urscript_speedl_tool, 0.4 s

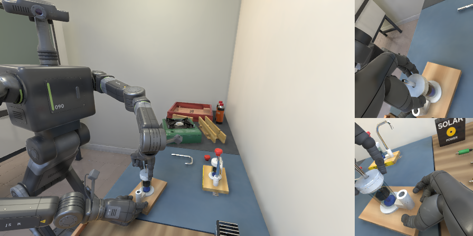R -128 498 479, 31 53 79, 93 -1 -36, 34, tips 16 13 124, 15 80 125, 6 44 74, -10 40 66, -22 40 60. L -104 417 544, 0 100 0, 49 0 -87, 46, tips 16 -15 124, 24 -75 126, 6 -76 125, -10 -43 56, -22 -41 51. Base. Camera 1327, 1 32 95, 100 -4 0

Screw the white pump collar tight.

speedl(in_tool([0.000, 0.000, 0.000, 0.00, 0.00, 0.00]), a=5) # right
rq_move(164) # right
set_thumb([0.000, 0.000, 0.000]) # right
set_index([0.000, 0.000, 0.000]) # right
set_middle([0.000, 0.000, 0.000]) # right
set_ring([0.000, 0.000, 0.000]) # right
set_little([0.000, 0.000, 0.000]) # right
speedl(in_tool([-0.003, -0.002, -0.002, 0.00, 0.00, -0.95]), a=5) # left
rq_move(113) # left
set_thumb([0.001, 0.011, 0.000]) # left
set_index([0.001, -0.011, 0.001]) # left
set_middle([0.000, -0.012, 0.000]) # left
set_ring([0.000, 0.000, 0.000]) # left
set_little([0.000, 0.000, 0.000]) # left
set_base([0.000, 0.000, 0.000])
